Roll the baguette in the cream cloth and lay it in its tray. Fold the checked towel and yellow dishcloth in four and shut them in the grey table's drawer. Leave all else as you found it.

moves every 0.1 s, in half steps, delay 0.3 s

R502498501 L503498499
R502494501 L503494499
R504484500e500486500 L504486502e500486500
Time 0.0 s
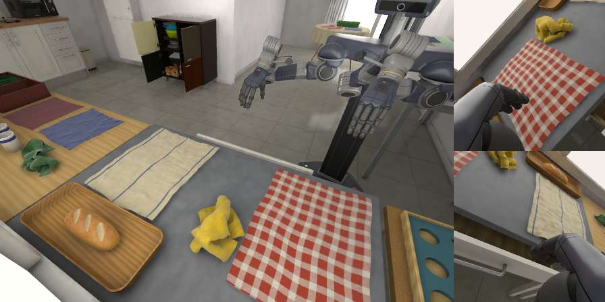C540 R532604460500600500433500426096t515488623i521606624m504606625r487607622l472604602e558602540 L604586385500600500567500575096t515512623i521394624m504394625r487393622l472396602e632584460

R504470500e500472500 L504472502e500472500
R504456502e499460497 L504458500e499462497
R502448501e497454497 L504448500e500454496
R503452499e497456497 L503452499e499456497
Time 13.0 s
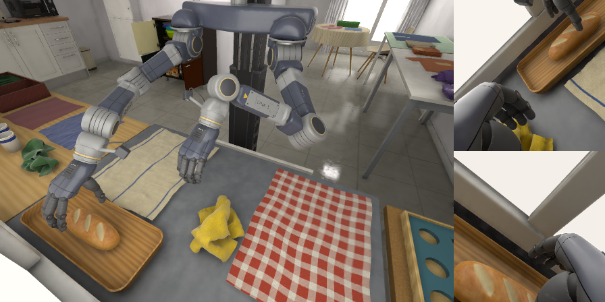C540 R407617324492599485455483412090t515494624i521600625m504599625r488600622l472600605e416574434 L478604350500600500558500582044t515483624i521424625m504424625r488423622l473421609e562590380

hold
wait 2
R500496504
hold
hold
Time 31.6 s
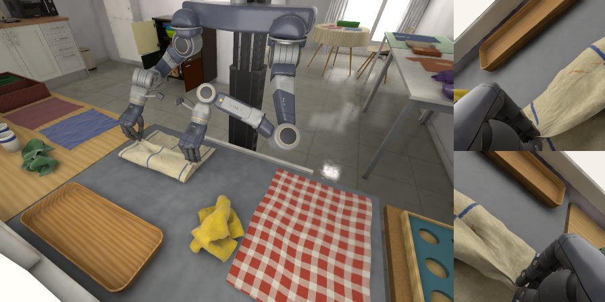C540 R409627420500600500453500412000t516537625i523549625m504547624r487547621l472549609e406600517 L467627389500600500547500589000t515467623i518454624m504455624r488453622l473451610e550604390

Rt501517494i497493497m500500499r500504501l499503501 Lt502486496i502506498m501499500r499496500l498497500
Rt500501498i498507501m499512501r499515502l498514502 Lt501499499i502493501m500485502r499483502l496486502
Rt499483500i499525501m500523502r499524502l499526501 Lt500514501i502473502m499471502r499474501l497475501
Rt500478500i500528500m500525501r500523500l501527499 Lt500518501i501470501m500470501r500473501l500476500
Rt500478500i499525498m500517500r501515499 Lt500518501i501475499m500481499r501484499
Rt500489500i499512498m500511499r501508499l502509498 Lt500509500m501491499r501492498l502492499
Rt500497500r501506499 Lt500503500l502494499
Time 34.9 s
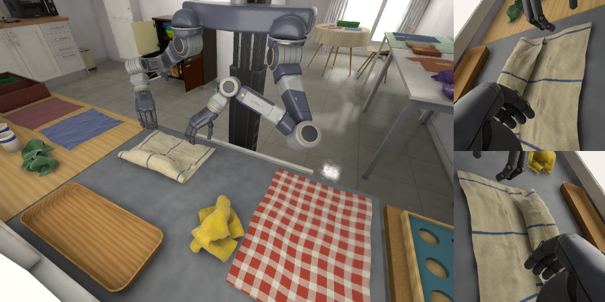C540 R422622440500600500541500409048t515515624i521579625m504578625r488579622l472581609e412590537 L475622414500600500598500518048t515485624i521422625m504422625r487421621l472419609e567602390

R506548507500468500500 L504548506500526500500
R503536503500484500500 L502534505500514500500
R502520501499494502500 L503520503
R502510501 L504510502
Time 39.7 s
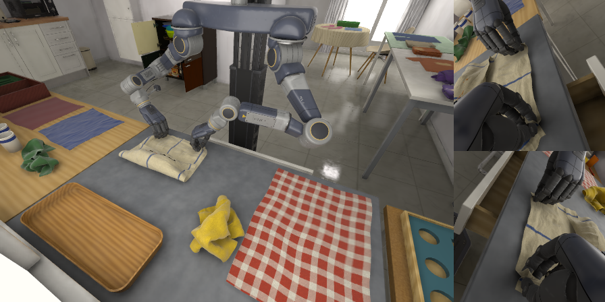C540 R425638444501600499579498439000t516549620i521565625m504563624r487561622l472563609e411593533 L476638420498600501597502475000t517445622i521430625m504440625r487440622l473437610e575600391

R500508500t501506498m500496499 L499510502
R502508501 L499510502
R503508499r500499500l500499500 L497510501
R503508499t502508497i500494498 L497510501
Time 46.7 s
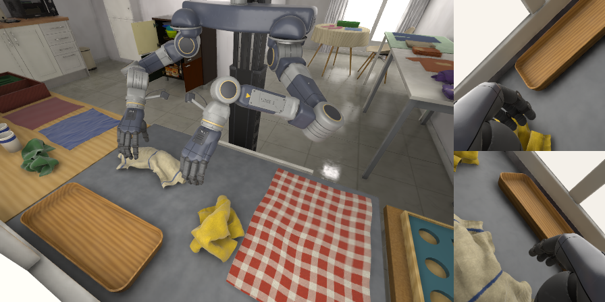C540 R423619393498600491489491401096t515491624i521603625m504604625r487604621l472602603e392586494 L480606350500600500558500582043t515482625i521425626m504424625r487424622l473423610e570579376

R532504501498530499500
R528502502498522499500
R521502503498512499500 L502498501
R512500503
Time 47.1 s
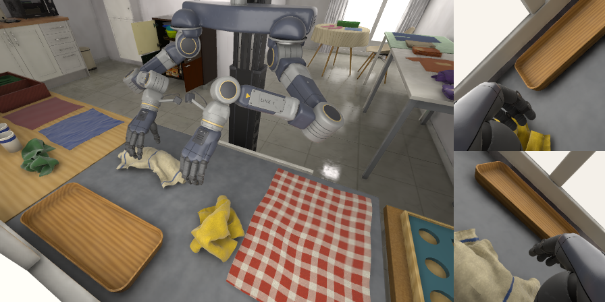C540 R430619393495599490462489408096t515491624i521603625m504604625r487604621l472602603e395593485 L480606351500600500558500582043t515482625i521425626m504424625r487424622l473423610e570580376

hold
hold
hold
R499510502499500502500
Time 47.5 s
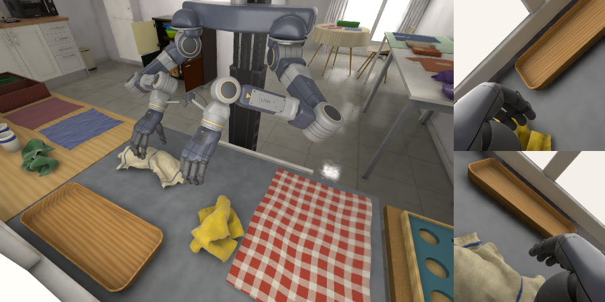C540 R434620394495599489455488412096t515491624i521603625m504604625r487604621l472602603e398595480 L480606350500600500558500581043t515482625i521425626m504424625r487424622l473423610e570580376

R501524503
R502538505
R499548506499500502500e508514521
R500548504e506512520
R501544503e508512517
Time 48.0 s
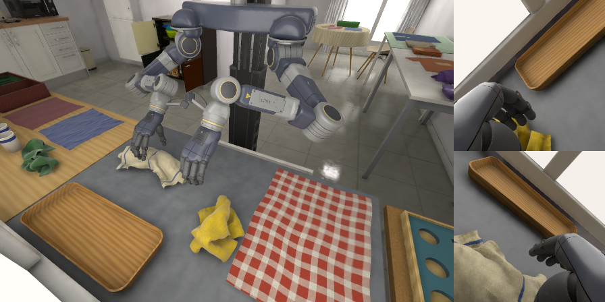C540 R433622394494599489455487412096t515491624i521603625m504604625r487604621l472602603e399597481 L480606350500600500558500581043t515482625i521425626m504424625r487424622l473423610e570580376

R502532501e506510511
R499520502e504506506
Re501502503
hold
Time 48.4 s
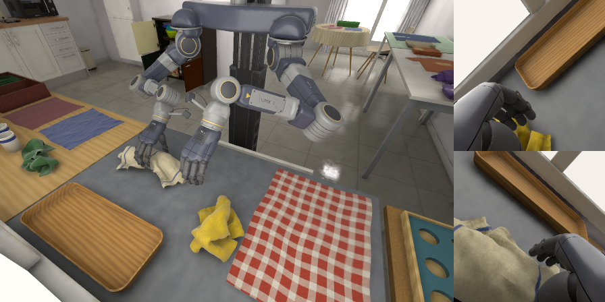C540 R433633394493599488455487412096t515491624i521603625m504604625r487604621l472602603e401600485 L480606350500600500558500581043t515482625i521425626m504424625r487424622l473423610e570579376

hold
R502500501t500506500i500493500m500494500r500494500l500496502
hold
Rt500506500i500494500m500494500r500494500
Rt500505500i500494500m500494500r500494500
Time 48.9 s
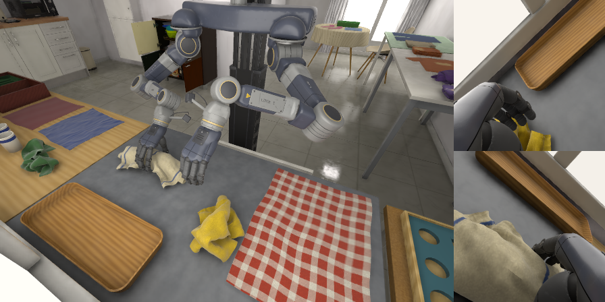C540 R433635394493599488455487412096t515491624i521603625m504604625r487604621l472602603e401600486 L480606350500600500558500581043t515482625i521425626m504424625r487424622l473423610e570580376

R501498503t500506500i500494500m500494500r500494500
Rt500506500i500494500m500494500r500494500
Rt500506500i500494500m500495500r500494500
Rt500506500i500494500m500495500r500494500
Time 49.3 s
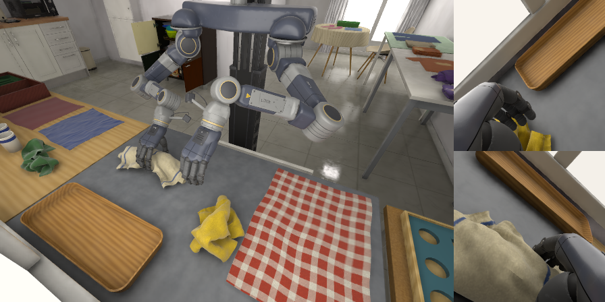C540 R433636394493599488455487412083t515498624i521595625m504597625r487596621l472598605e401600486 L480606350500600500558500581043t515482625i521425626m504424625r487424622l473423610e570580376

Rt500506500i500494500m500495500r500494500
Rt500505500i500494500m500495500r500495500l500503499
Rt499505500i500494500m500495500r500495500
Rt499501500i500494500m500495500r500495500
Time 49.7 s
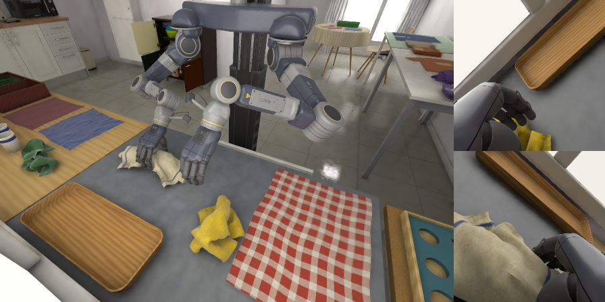C540 R433636394493599488455487412069t515505624i521587625m504590625r488589621l472598605e401600486 L480606350500600500558500581043t515482625i521425626m504424625r487424622l473423610e570580376

Rm500495500r500495500
Ri500495500m500495500r500495500
Rt500503500i500495500m500495500r500495500
Rt500503500i500495500m500495500r500495500
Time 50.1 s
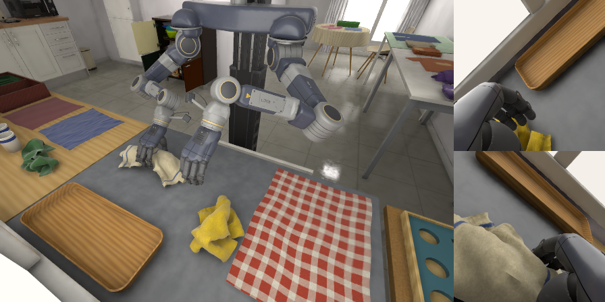C540 R433635394493599488455487412066t515504624i521584625m504586625r487585621l472600605e401600486 L480606350500600500558500581043t515482625i521425626m504424625r487424622l473423610e570580376

Ri500495500m500495500r500495500
Ri500495500m500495500r500495500
Rm500495500r500495500
Rt499503501i500495500m500494500r500495500
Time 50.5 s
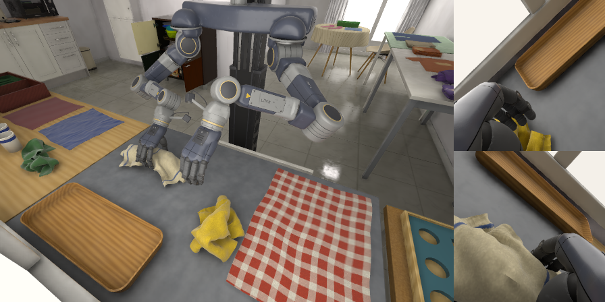C540 R433635394493599488455487412066t516502624i521581625m504583625r487582622l472600605e401600486 L480606350500600500558500581043t515482625i521425626m504424625r487424622l473423610e570580376

Ri500499500r501495500
Rm500494499r501495500
Rt499503500i500501500m500493499r500494500
Rt499502500
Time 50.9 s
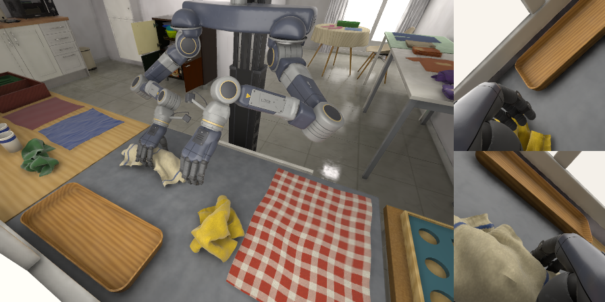C540 R433635394493599488455487412065t516500624i521580625m504581626r487580622l472600605e401600486 L480606350500600500558500581043t515482625i521425626m504424625r487424622l473423610e570580376

Rr500494499
Rt499505501i500499500m501498499r501496499l500499500
Rt499510501i500496500m501497499
Rt499513501i500495499l500499501
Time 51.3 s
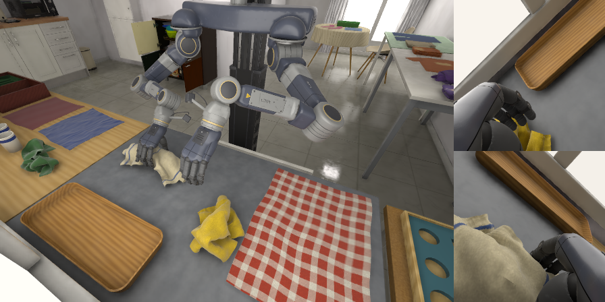C540 R433635394493599488455487412066t516498624i521580625m503578626r487577622l472600605e401600486 L480606350500600500558500581043t515482625i521425626m504424625r487424622l473423610e570580376

Rt499513501r500498499l500498501
Rm500496499
Rr500498499l500501500
Rr500499500l500499500
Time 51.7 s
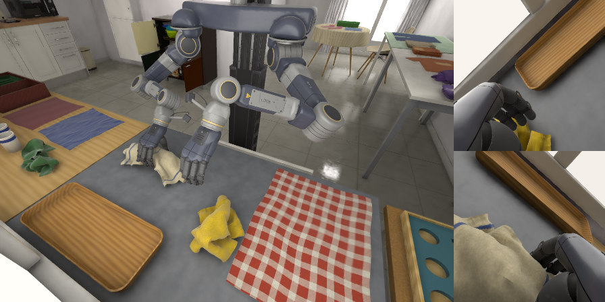C540 R433635394493599488455487412064t517499624i521578625m504578626r488577622l472597606e401600486 L480606350500600500558500581043t515482625i521425626m504424625r487424622l473423610e570580376

hold
Rl500499501
Ri500496500l500498501
hold
Rl500501500
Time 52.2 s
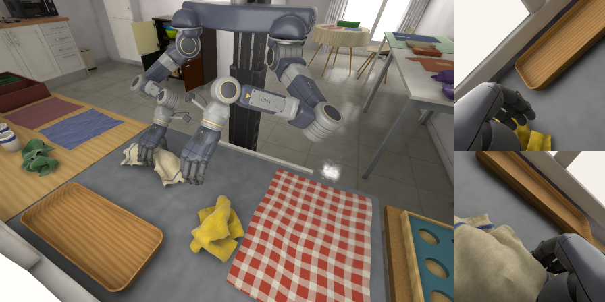C540 R433635394493599488455487412064t516499624i521578625m504578626r487578622l473592608e401600486 L480606350500600500558500581043t515482625i521425626m504424625r487424622l473423610e570580376

Rl499500500
Rl500499500
hold
R502496501
R502490501
R500476500
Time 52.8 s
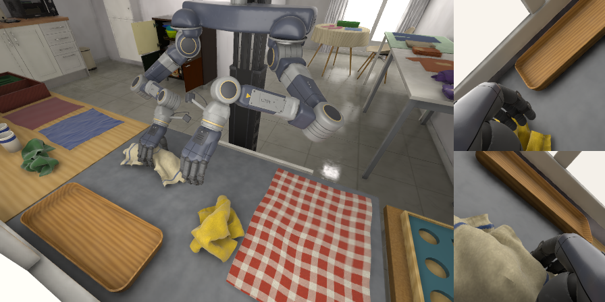C540 R433635394493599488455487412064t516499624i521578625m504578626r487578622l472590609e401600486 L480606350500600500558500581043t515482625i521425626m504424625r487424622l473423610e570580376

R498454499
R498434490497500501500e487476470
R493420477e483466455
R486418458497500501500e484460442
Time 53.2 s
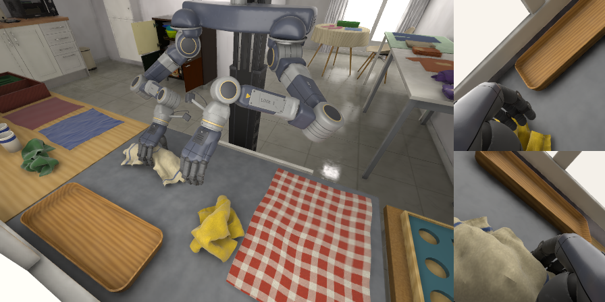C540 R433633394494599488455487412064t516500624i521578625m504578626r487578622l473587610e401600485 L480606350500600500558500581043t515482625i521425626m504424625r487424622l473423610e570580376

R479426440497500503500e488458435
R474438422e492458435
R468452411496500500500e499458438
R466468406495500502500e507464442
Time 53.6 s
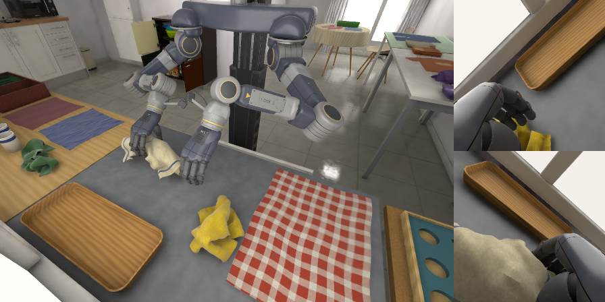C540 R431617389493599487455485412064t516500624i521578625m504578626r487578622l473587610e398593477 L480606350500600500558500581043t515482625i521425626m504424625r487424622l473423610e570579376

R465480403e513470442
R465492398495500502500e517472444
R463502398e523476445
R462512399494502504500e529482445
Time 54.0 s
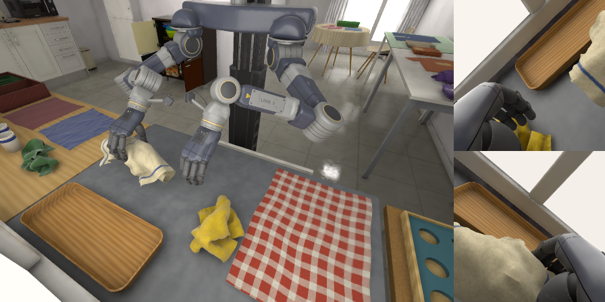C540 R424607369492599485455483412064t516500624i521578625m504578626r487578622l473587610e397584463 L480606350500600500558500581043t515482625i521425626m504424625r487424622l473423610e570579376

R463522402e534484445
R465536407495500502500e540490446
R466548414495500502500e545494448
R469564427494500504500e550502452
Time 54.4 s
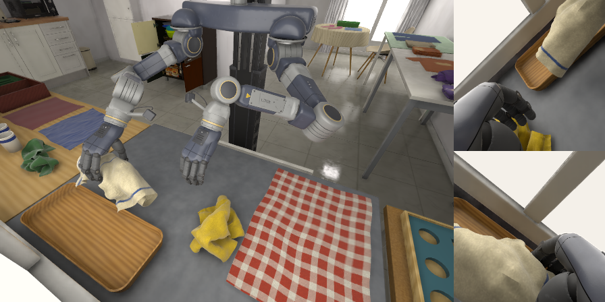C540 R417607347491598483455480413064t516500624i521578625m504578626r487578622l473587610e402579450 L480606350500600500558500581043t515482625i521425626m504424625r487424622l473423610e570579376

R475576443e554510459
R482578463e550512468
R489568482e539514478
R494548495e525512487
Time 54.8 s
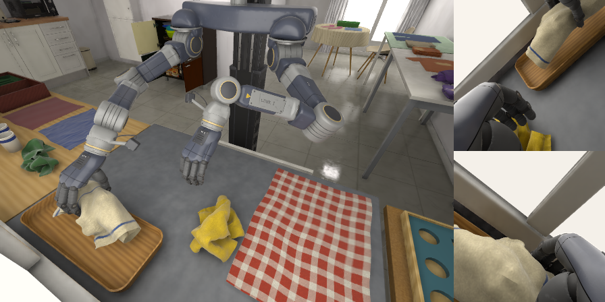C540 R410617327490597480455478413064t516500624i521578625m504578626r487578622l473587610e411577439 L480606350500600500558500581043t515482625i521425626m504424625r487424622l473423610e570580376

R497528501
R498512504
R500504504499500502500
hold
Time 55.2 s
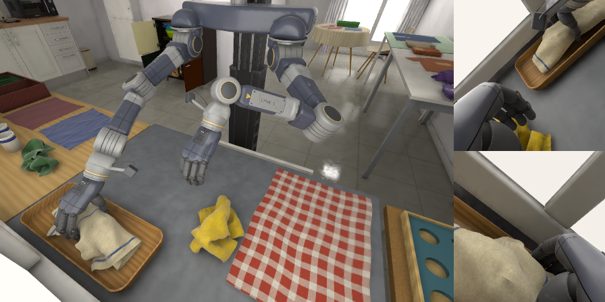C540 R407631321489597479456477413064t516500624i521578625m504578626r487578622l473587610e419579434 L480606350500600500558500581043t515482625i521425626m504424625r487424622l473423610e570580376

hold
hold
hold
hold
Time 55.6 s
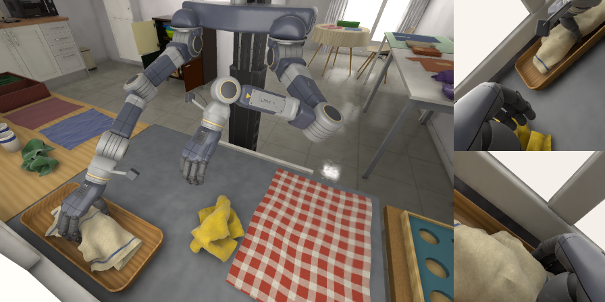C540 R407633321489597479456476414064t516500624i521578625m504578626r487578622l473587610e420580433 L480606350500600500558500581043t515482625i521425626m504424625r487424622l473423610e570579376

R500496504
R499496506
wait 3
R501498503i500496500m500496499
Rt499508501i500501500m500501500r500503500l499505499
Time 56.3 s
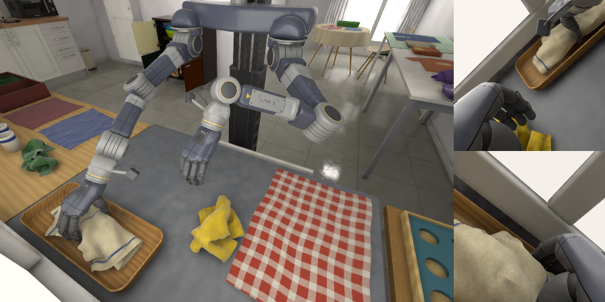C540 R407633321489597479456476414064t516500624i521578625m504578626r487578622l473587610e420580434 L480606350500600500558500581043t515482625i521425626m504424625r487424622l473423610e570579376

Rt499503500i500509500m500509500r500511500l499506498
Rt499500500i500515500m500515500r500515500l499507497
Rt499498500i500514500m500514500r500514500l500505498
Ri500508500m500508500
Rl501500500
Rl501500500
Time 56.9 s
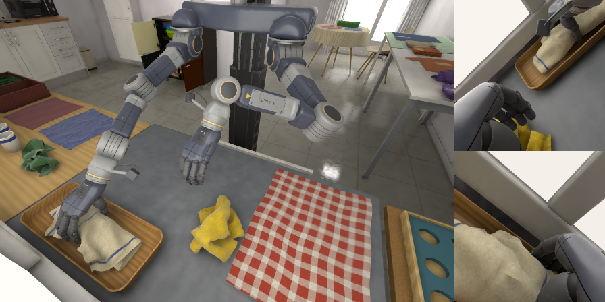C540 R407633321489597479456476414069t516502624i521587626m504587626r487587622l472592608e420580434 L480606350500600500558500581043t515482625i521425626m504424625r487424622l473423610e570579376

Rl500501500
L499502502
L500508500497504501500
L500526491496516505500
L500546480491530509500
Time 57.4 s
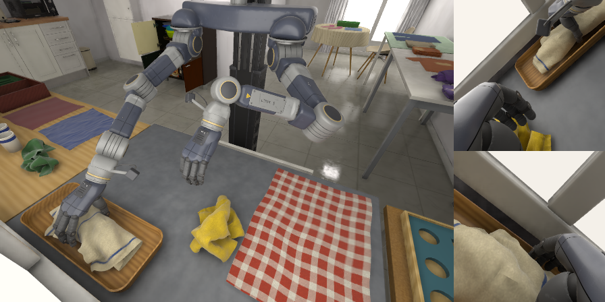C540 R407633321488597479456476414080t515499625i521595626m504594626r487595622l473596607e420580434 L480606350500600500558500581043t515482625i521425626m504424625r487424622l473423610e570579376

R501490503 L500568471490544513500e543544537
R502480505 L498582466489552515500e539542540
R504464511 L498586466488548517500e527538537
R506448516 L498582471489542515500
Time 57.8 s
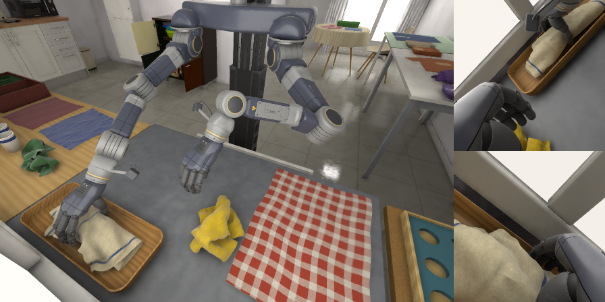C540 R407633321489597479456476414080t515499625i521595626m504594626r487595622l473595607e420580434 L479614347495600496570506571043t515482625i521425626m504424625r487424622l473423610e574584380

R510432526 L499566478491528509500
R516422538503498499500 L499548487493514506500
R521426556506494496500e456484530 L499528497497506503500
R524436572509490495500e451486539 L501512503
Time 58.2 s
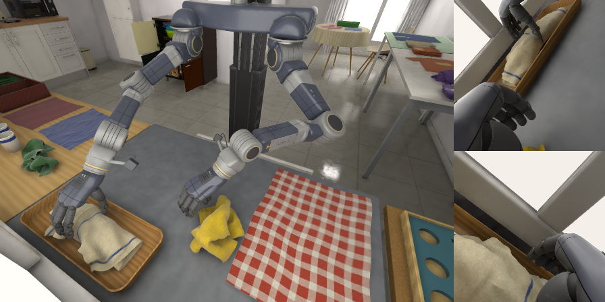C540 R408624323488597479456476414080t515499625i521595626m504594626r487595622l473595607e416578436 L478632340483598493589518542043t515482625i521425626m504424625r487424622l473423610e580592387

R526448584511486494500 L501510503
R528452588513484495500 Lt500501500
R527458585513486495500
R526462578513488495500e471490535
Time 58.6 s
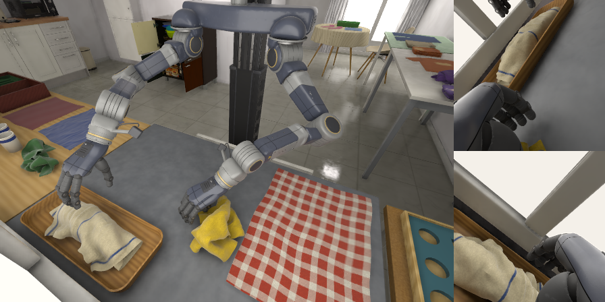C540 R413609336491598482460480411080t515499625i521595626m504594626r487595622l473595607e406576443 L478636338481598491590521538041t515481625i521425626m504424625r487424622l473423610e580595389

R519470559511490496500e478488525
R513480539506492496500e487492514 Lt499501500
R507492519503496497500
hold
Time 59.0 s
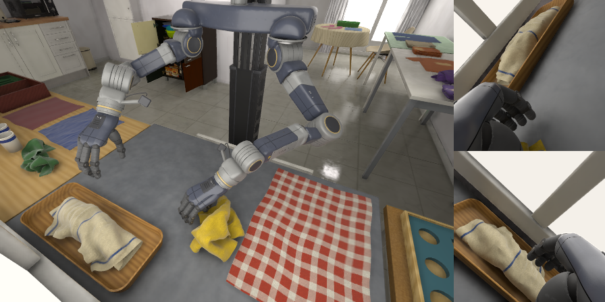C540 R419600354496599490468489406080t515499625i521595626m504594626r487595622l473595607e399575453 L478636338481598492590521538042t515481624i521425626m504424625r487424622l473423610e580595389

R502500501 Lt499502500
hold
hold
hold
Lt499501501
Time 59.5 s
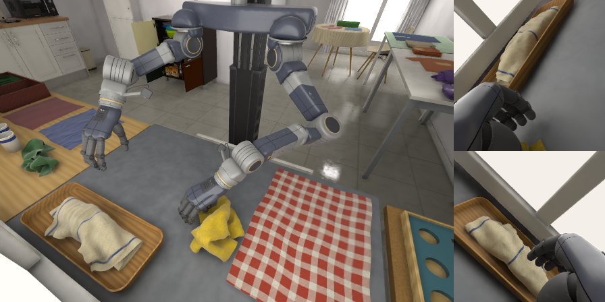C540 R420598358497600492471491405080t515499625i521595626m504594626r487595622l473595607e397574455 L478636338481598492590521538042t515482624i521425626m504424625r487424622l473423610e580595388

R499500497
hold
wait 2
L496508509
L489508519
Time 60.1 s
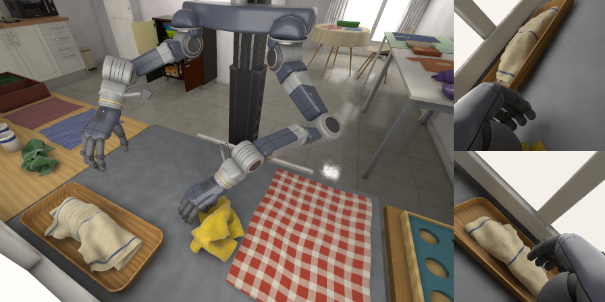C540 R420598357497600492471491405080t515499625i521595626m504594626r487595622l473595607e397574455 L478636338481598492590521538042t515481624i521425626m504424625r487424622l473423610e580595388

L479508537e494506504
L469506550t503502501
L465506559t505502501
L464506560t506502501
L465502557t507503501
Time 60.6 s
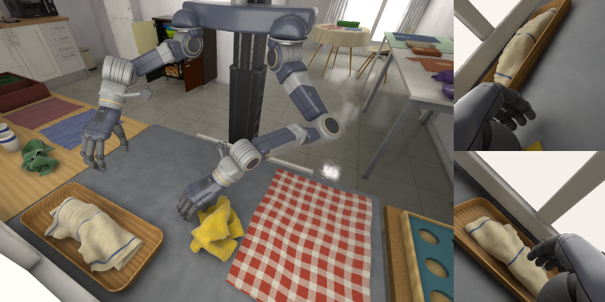C540 R420598357497600492471491405080t515499625i521595626m504594626r487595622l473595607e397574455 L476636341481598491590521538041t511481624i521425626m504424625r487424622l473423610e579595389

L469496550502502501500
L482474529503510493500t505503500
L494452508504518486500e483444451
L502446496506522483500t499499499
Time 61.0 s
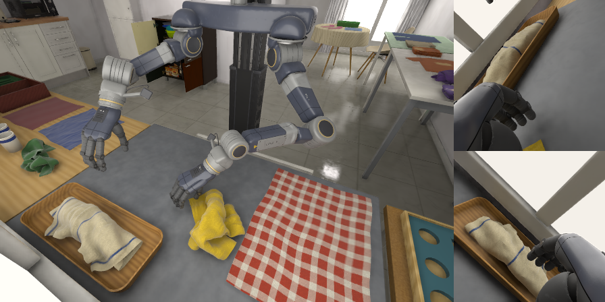C540 R420598357497600492471491405080t515499625i521595626m504594626r487595622l473595607e397574455 L468636353481598491590521538042t513481625i521425626m504424625r487424622l473423610e576599390

L503454493505522485500t497498500
L502472496504514491500t497498500
hold
hold
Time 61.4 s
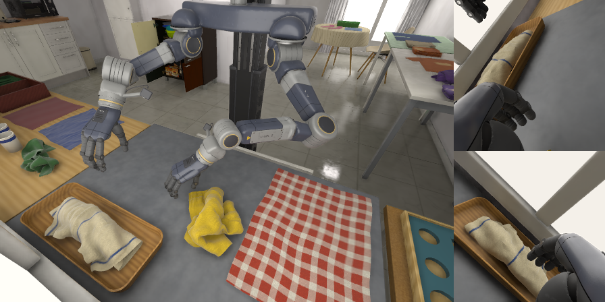C540 R420598357497600492471491405080t515499625i521595626m504594626r487595622l473595607e397574455 L467628356489599496595511528044t518484625i521425626m504424625r487424622l473423610e572590382

L502498501
hold
hold
L504498502500508500500
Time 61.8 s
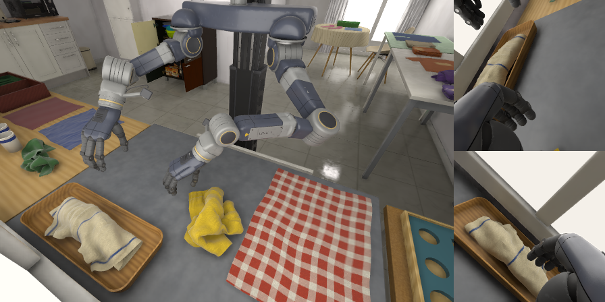C540 R420598357497600492471491405080t515499625i521595626m504594626r487595622l473595607e397574455 L467625355493600499597507522042t515482625i521425626m504424625r487424622l473423610e571586379

L507496499498518499500
L511496494499534497500
L517496492499548497500
L519500491498556499500
L520504489498560499500
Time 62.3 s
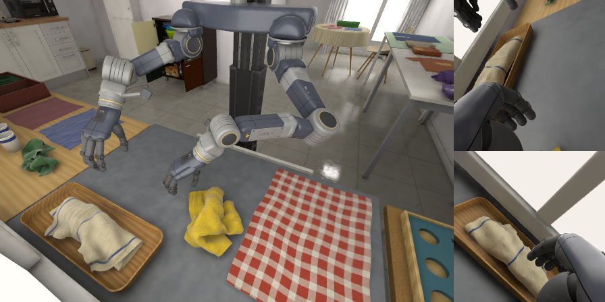C540 R420598357497600492471491405080t515499625i521595626m504594626r487595622l473595607e397574455 L467625355493600499599507516042t515482625i521425626m504424625r487424622l473423610e571586379

L520508489499560497500e464482484
R501498503 L519510491497560497500e456476480
L517514492497562497500e447478482
L514516493497562497500e437478485
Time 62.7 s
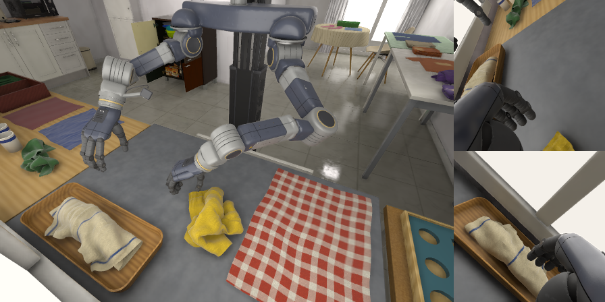C540 R420598357497600492471491405080t515499625i521595626m504594626r487595622l473595607e397574455 L471625352495600500597505476042t515482625i521425626m504424625r487424622l473423610e567584378

L513520495497560497500e431480488
L511522496499560497500e426480495
L507528499499556497500e423478496
L504530500496550498500
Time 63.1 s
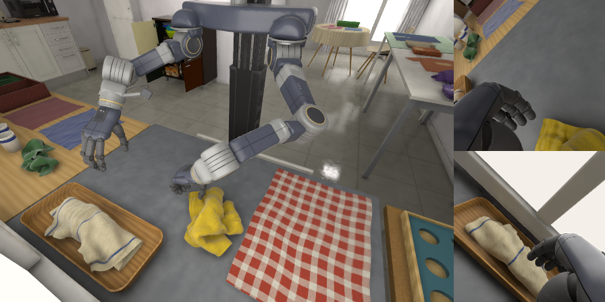C540 R420598357497600492471491405080t515499625i521595626m504594626r487595622l473595607e397574455 L475628350497600501576502435042t515482625i521425626m504424625r487424622l473423610e557579374

L504530500496538498500
L504526502499524497500
L504520502498512499500
L502512501
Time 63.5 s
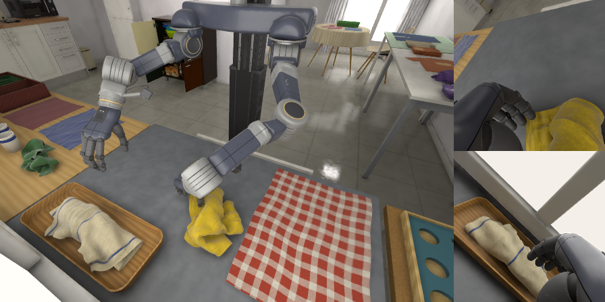C540 R420598357497600492471491405080t515499625i521595626m504594626r487595622l473595607e397574455 L477634349499600500543501410042t515482625i521425626m504424625r487424622l473423610e542575373

hold
hold
L502510501
Lm500500501
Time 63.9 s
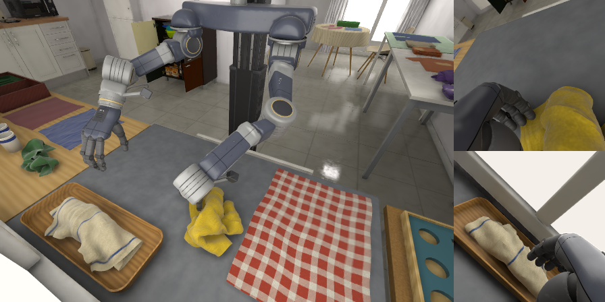C540 R420598357497600492471491405080t515499625i521595626m504594626r487595622l473595607e397574455 L477638349499600500532500405042t515482625i521425625m504424625r487424622l473423610e536575374

Rt500503500i500497500m500497500r500497500l500496502 Lt500495500i500504500m500504501r500505500l499501499
Rt500511500i500489500m500489500r500489500l500489502 Li500505500l499502499
Rt500511500i500489500m500489500l500489502 Lt500494500m500505500r500505500l500503500
Rt500511500i500489500m500488500r500489500l500488501 Lt500495500i500505500m500505500r500506500l500506500
Rt500510500i500489500m500488500r500489500l500495500 Lt500494500i500505500m500505500r500506500
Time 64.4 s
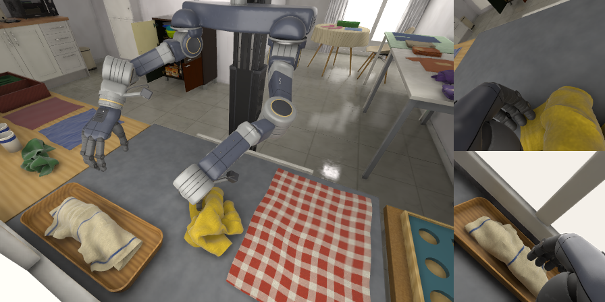C540 R420598357497600492471491405079t515500625i521594626m504594626r487595622l473595607e397574455 L477638349499600500532500405041t515481625i521425625m504425625r487425622l473423610e536575374

Rt500510500i500490500m500494500r500490500l500496500 Li500505500m500505500r500506500l500505500
Rt500503500i500495500m500494500r500495499l500496500 Lt500494499i500505500m500505500r500506500l500505500
Rt500503500i500497500r500497499 Lt500493499i500505500m500505500r500506500l500505500
Rt500500499i500498499m500498499r500499500 Li500505500m500505500r500506500l500505500
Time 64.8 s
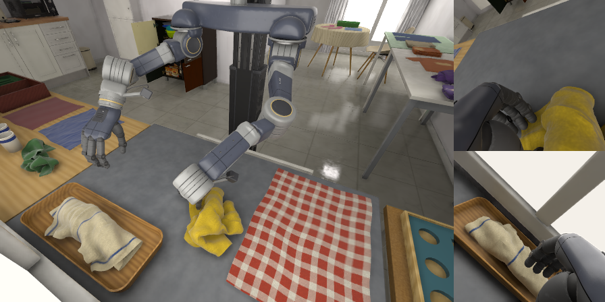C540 R420598357497600492471491405052t515513625i521580626m504579626r487581622l473580609e397574455 L477638349499600500532500405030t515477625i521430625m504432625r487433622l472429609e536575374

Rt501508499i500494499m500497499 Lt500496500i500504500m500505500r500506500l500505500
Rt500502500i500498500m500499500 L504510500t500497500i500504500m500504500r500506500l500505500
Rt500506500i500497500m500498500 Lt500496500i500504500m500504500r500506500l500505500
Rt500498500i500503500m500501500 Lt500496500i500504500m500504500r500506500l500505500
